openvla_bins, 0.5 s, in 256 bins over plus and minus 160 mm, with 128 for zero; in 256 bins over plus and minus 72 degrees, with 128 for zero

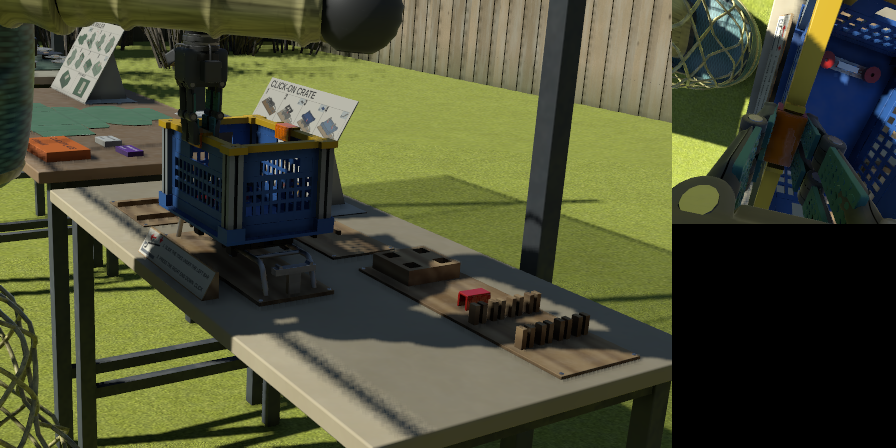R -241 -164 1643, -5 96 26, 84 -11 54, 25. Base. Camera 562, 5 -96 -27

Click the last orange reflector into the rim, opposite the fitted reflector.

128 125 127 128 128 128 91 128 128 128
